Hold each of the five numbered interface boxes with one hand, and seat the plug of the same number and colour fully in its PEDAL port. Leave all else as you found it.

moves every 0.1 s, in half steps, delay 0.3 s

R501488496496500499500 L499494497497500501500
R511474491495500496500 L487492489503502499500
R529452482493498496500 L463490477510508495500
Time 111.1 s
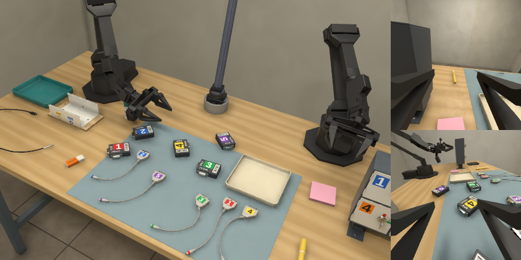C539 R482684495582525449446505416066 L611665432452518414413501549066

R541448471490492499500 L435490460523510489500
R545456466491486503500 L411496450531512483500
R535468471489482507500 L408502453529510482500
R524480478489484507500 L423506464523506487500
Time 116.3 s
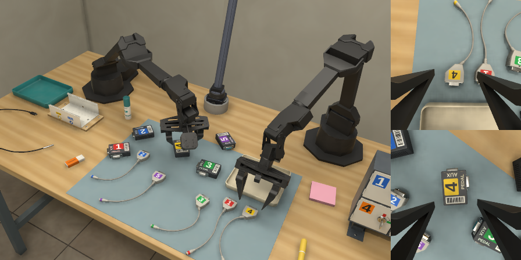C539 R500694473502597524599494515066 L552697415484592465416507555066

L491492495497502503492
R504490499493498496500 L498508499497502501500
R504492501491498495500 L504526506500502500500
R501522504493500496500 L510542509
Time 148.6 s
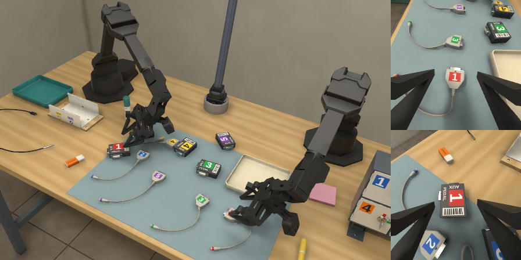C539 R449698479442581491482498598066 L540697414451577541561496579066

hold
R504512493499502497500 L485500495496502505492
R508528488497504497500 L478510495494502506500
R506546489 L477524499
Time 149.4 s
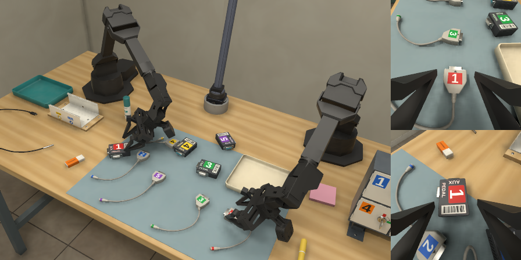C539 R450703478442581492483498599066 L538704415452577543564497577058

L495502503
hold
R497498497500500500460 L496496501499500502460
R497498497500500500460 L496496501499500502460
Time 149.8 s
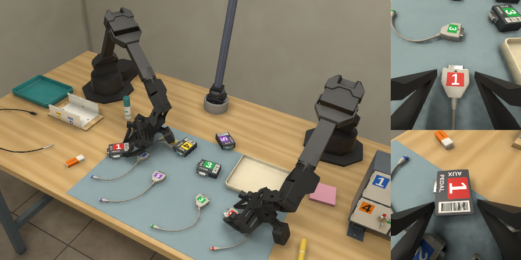C539 R449708478442581491483498599066 L537708416452576543564498577058

R497498497500500500460 L496496501499500502460
R497498497498500499460 L496494501499500502460
R497498497498500499490 L496494501499500502490
R497498497498500499490 L496494501499500502490
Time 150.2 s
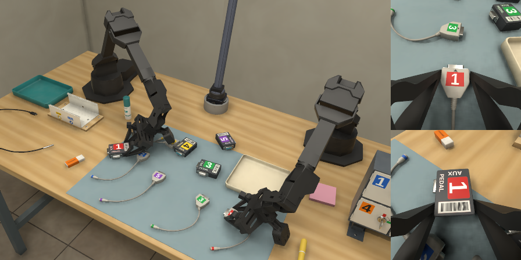C539 R449709478442581491483498599050 L537708416452576543564498577040

R497498497500500500490 L496494501499500502490
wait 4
R502456492495500496500 L492448499494500504500
R508416490492498493500 L487406502489500507500
R514388488490494492500 L473380518487494508500
R525368483486488491500 L458366539484488510500
R538378481485476493500 L440374567484482510500
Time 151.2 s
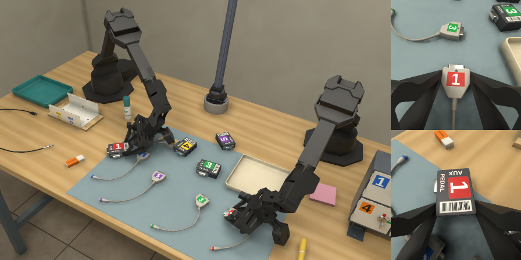C539 R449709478442581492483497598049 L537708417452576543564497577039

R550394481487464496500 L428386590484478510500
R557410481486454498500 L421392605484476511500
R559420481488450498500 L421392613483474513500
R563426481486448498500 L422394616483474513500
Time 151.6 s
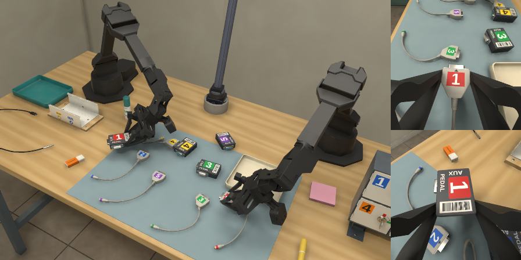C539 R452696477443581487475498597049 L532695423449578537559500581039

R565428481487446496500 L424396616485474514500
R567428482487446496500 L427398615484476516500
R567428482487446496500 L428402611486476517500
R564426483486446498500 L427422594487482515500
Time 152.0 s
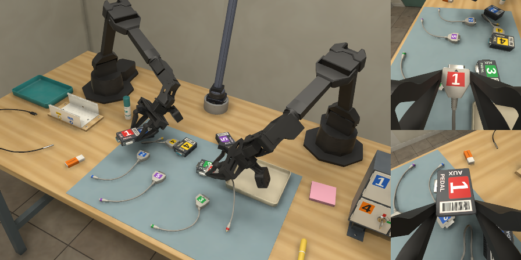C539 R460690475447580471451499587049 L520686440443579525546506589039

R564422483484446497500 L425446574490486511500
R567418482485446495500 L438460549
R568414480485446495500 L449466527
R568414480483448494500 L467478512
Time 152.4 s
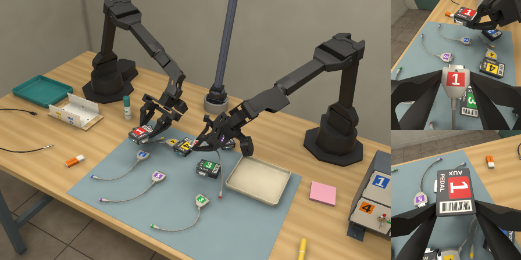C539 R470685473457579456428500570049 L510678456439578513534511593039

R565412481484450492500 L480484504
R558416483484458492500
R546422488486468491500
R533432490486480491500
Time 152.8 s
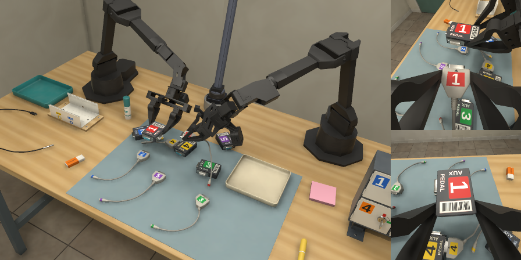C539 R479680471470577443412500547049 L503676461437577510532513594039

hold
hold
hold
L485484501501500504500
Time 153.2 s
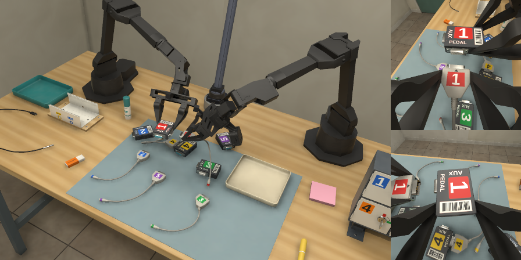C539 R485676469480576438405501532049 L503676461437577510532514594039

L478484503503500503500
L473486506505500504500
L470486509506500502500
L472486508
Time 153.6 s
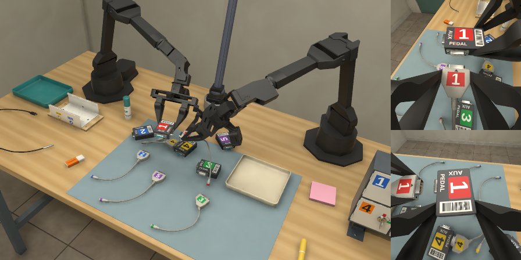C539 R485676469480575437405501531049 L503676461437577510532514594039

L476484509503500503500
L479484506
L482484505
hold
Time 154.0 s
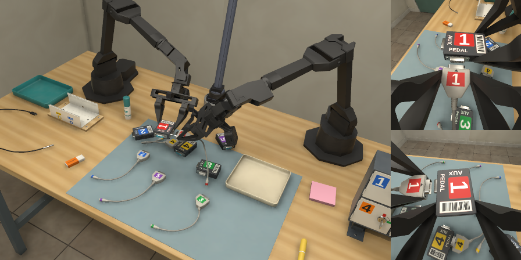C539 R485676469480575437405501531049 L499676462437577512532511594039

hold
hold
hold
R527452502492488493500 L482466515499504508500
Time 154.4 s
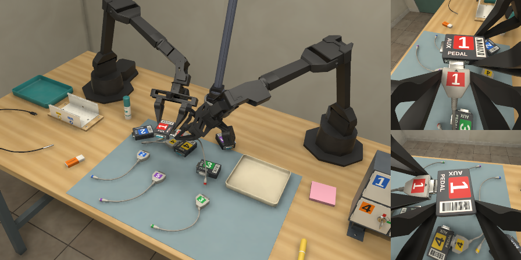C539 R485676469480575437405501531049 L498676463437577513532510594039

R544458506493478496500 L475450525498510512500
R553456507492472498500 L471444531498514514500
R558456509492470498500 L468444534497516516500
R558458510493472496500 L467444536
R555460512
R555460512492480491500 L469446538504502514500
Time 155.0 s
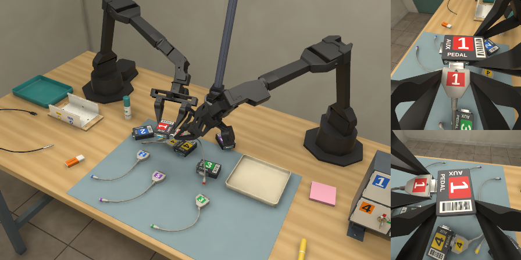C539 R485675469481575437404500529049 L497675462438577514534511593039

R553462513493486489500 L469448538506496515500
R553464513
R553466513492484491500
R554466514493476496500 L470450541501508515500
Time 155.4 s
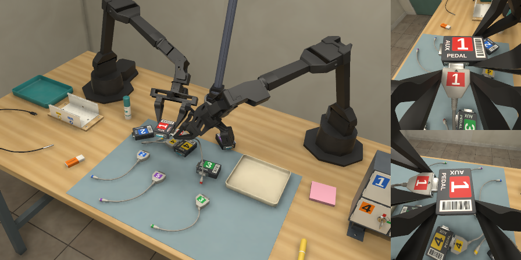C539 R485675468481575436404500528049 L497675462438577514537513592039

R555466512492470498500 L471450543498514514500
L471450543498516514500
hold
R552468515495474496500 L471452543502508513500
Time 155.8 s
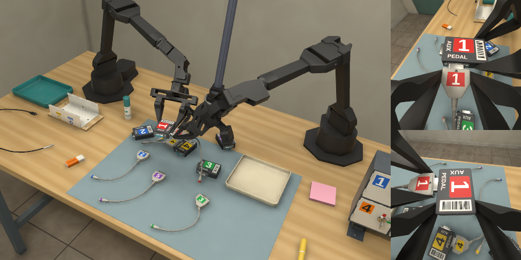C539 R486675468482575436404501529049 L496674462437577514534511593039

R548468514495480496500 L472452541504502514500
R534472511495488496500 L479460533504498512500
R519478506497496495500 L486468523506494508500
R503484505497502495500 L493474515504492506500
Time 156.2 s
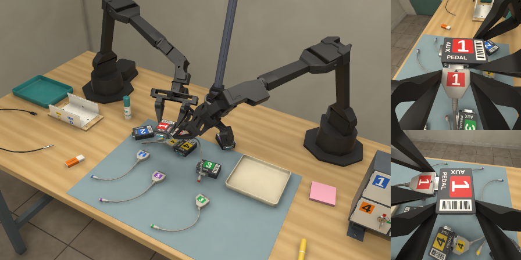C539 R486675468483575436404502528049 L497674461438577514537513592039

R491488503497508495500 L500480506505492504500
R489488501 L501480504503494503500
L501480503
R488484498497506497500
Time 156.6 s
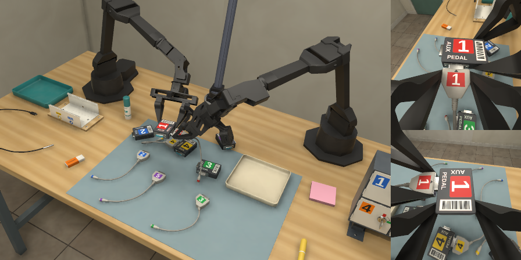C539 R486675468482575436404501528049 L496674462438577514535511593039

hold
L501476498501496504500
hold
R493480496497504497500 L497474501501498504500
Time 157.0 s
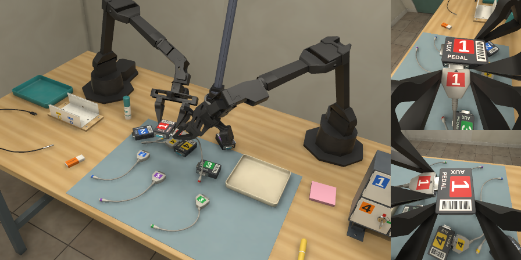C539 R486676469482575436404502529049 L496675462438577514534510594039

R515472499495492496500 L489462513498508508500
R540462500492480498500 L481452527494518511500
R550458502490472497500 L476448534492522512500
R553456505490470497500 L472448539494520513500
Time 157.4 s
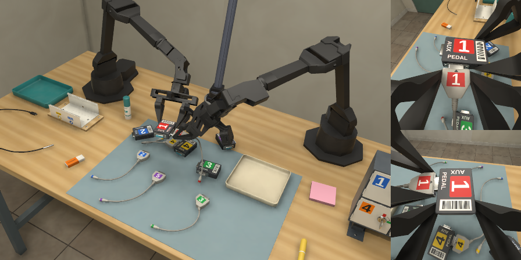C539 R486676469482575437404502529049 L496675462438577514534510594039

R554458507490470497500 L472450541496516513500
L471452545
R553460513492476498500 L471454545499508515500
R548462514493482496500 L474456542502502513500
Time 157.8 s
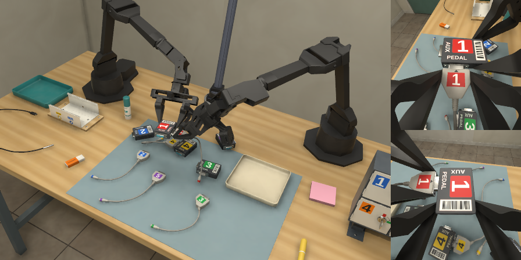C539 R486675468484575436404502527050 L497674462440578515539512591039

R534470511495490496500 L479460531503498511500
R516476508497496495500 L486466518504496508500
R502482507497502495500 L493470508504494506500
R489486507499506496500 L501476498503494503500
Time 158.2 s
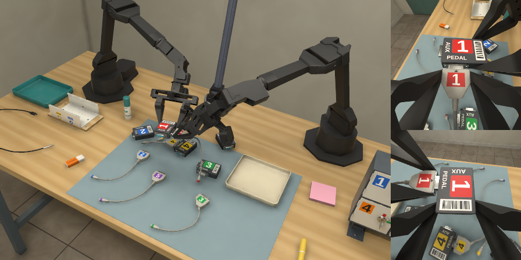C539 R486675468484575435404502527050 L497674461440578515540513591039

R485486506499508496500 L501476496503494503500
hold
hold
R491484503497504497500 L499474496501496504510
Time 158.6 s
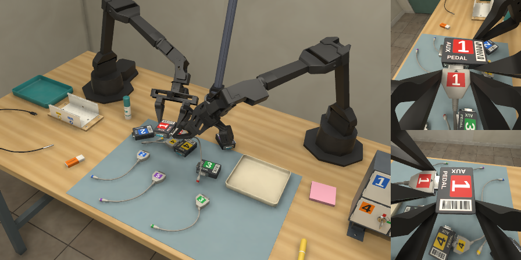C539 R486675468483575436404502528050 L497674462440578515538512592039

R497482503497502497500 L499474496498498506508
hold
L503468497
R503476499 L518442495496502507500
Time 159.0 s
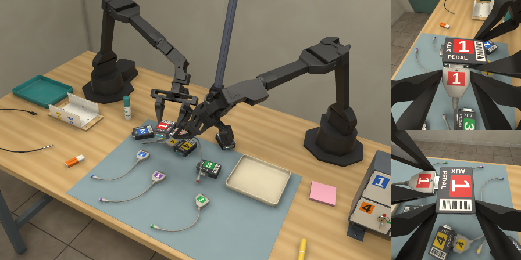C539 R486676469483575436404502529050 L497674462440579515537511592047

L536414493495502509500
L551398485495498515500
R500478500 L556402478497490522500
R486494504499510497500 L550440468501480528500
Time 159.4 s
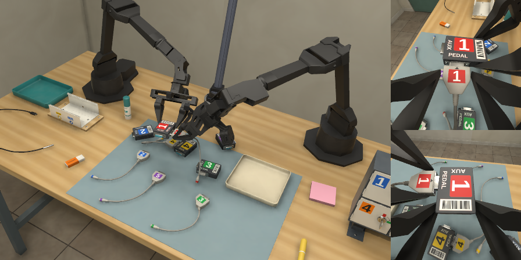C539 R486676469483575436404502529050 L498674461441579515538511592047

R468512508503522499500 L542480457506472532519
R448524512504534499500 L533510450508462534500
R432532514506544500500 L529530444506456532500
R424536513508550501500 L524550445506450525500
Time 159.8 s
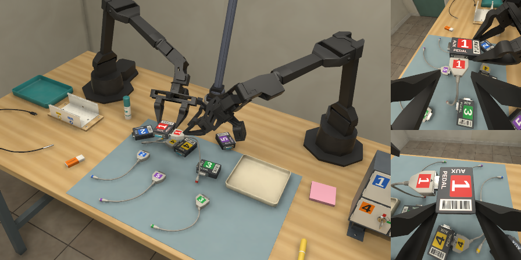C539 R485676469482575437405503531050 L505668458435575513533513594047

R419534516507552498500 L524566447505448516500
R417534517507552498500 L521564448504446512500
R417534521506552500500 L519564449504444508500
R417534521506552500500 L516556452505444504500
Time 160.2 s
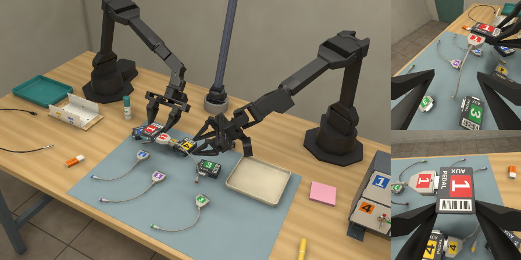C539 R476682472469578446414502552050 L509677451424565500510511599066

R420534520506552500500 L512546451506444500500
R420534518506552500500 L508534450507444498500
R422534521506554500500 L502524450508446496500
R421536523507554498500 L498516449509448492500
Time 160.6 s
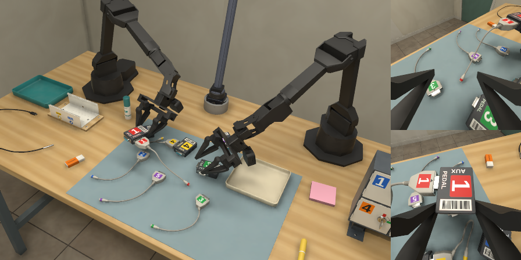C539 R464688475456580459432500573050 L512687443424562479481509598066

R423538523507552498500 L494506448509450490500
R430540521506546500500 L498506449517450487500
R439542518506540500500 L499506451521452488500
R456544511504528501500 L497502459521460488500
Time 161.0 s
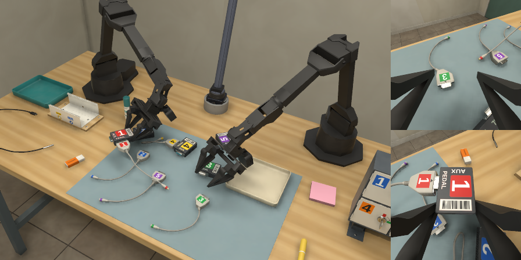C539 R452694478448582476455498590050 L513692435435565461455508589066

R469546505 L495498469518470491500
R479548501
R485548499
R489540496
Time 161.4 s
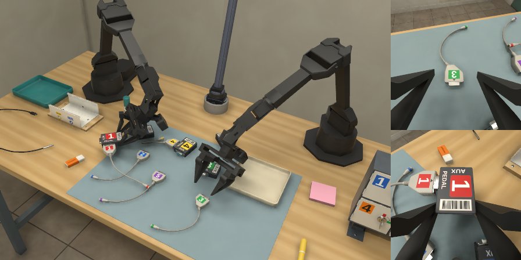C539 R444701481444582489474495597050 L513695428451574454436505577066

R493528496497500501511
R495516496
hold
hold
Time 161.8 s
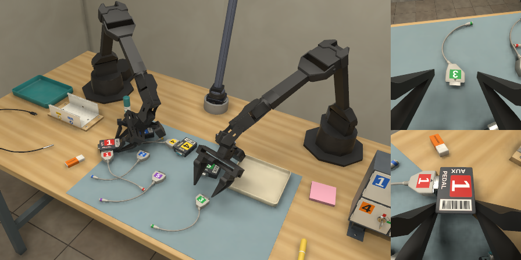C539 R442708481444582491476495597051 L513695427455577455432503573066

hold
hold
R509466492497498497500 L490506491499500504492
R519428487492496493500 L489526488499502504500
R522408484489488494500 L485542487
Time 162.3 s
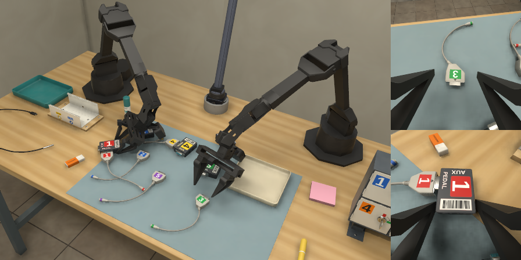C539 R442708481444582490477496597059 L513695427455577455432503573066

R526398479485480493500 L487546489
R526414473483470494500 L490536492501502503500
R527434469482460496505 L491524495501502503460
R528452467480454496500 L493508496499502502460
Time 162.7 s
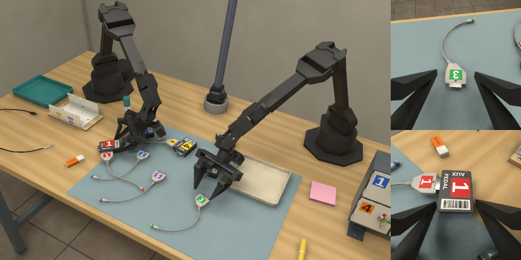C539 R442705481444582490475495597061 L513699426455577455432503573058

R527462469480450498500 L491498495499502504460
R524464472482456496500 L493492496499500504460
R521466475484464497500 L493492496
R516466482487476496500
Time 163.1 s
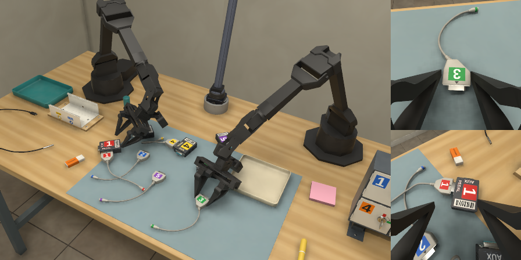C539 R446698478447582476458499591066 L512706425455578456433503574040

hold
hold
hold
R507468485490486497500 L492448493496500507500
